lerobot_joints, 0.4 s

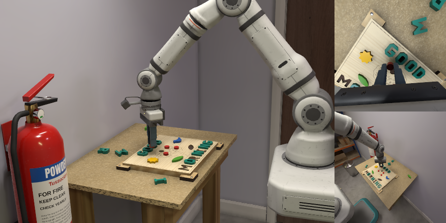R joints 0 31 107 0 42 -39, 577 3 63, 1 0 -100, 63 -78 0, 16. Torso joints 502. Base. Camera 92 1282 579, 30 -91 -29, -95 -31 -3
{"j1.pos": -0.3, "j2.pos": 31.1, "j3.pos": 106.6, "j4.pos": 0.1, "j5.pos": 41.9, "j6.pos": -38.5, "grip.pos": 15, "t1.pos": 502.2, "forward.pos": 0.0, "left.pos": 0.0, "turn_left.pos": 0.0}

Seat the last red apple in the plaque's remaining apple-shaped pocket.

{"j1.pos": 2.7, "j2.pos": 30.4, "j3.pos": 111.6, "j4.pos": -0.3, "j5.pos": 37.8, "j6.pos": -41.2, "grip.pos": 0, "t1.pos": 502.2, "forward.pos": 0.1, "left.pos": 0.0, "turn_left.pos": 0.0}
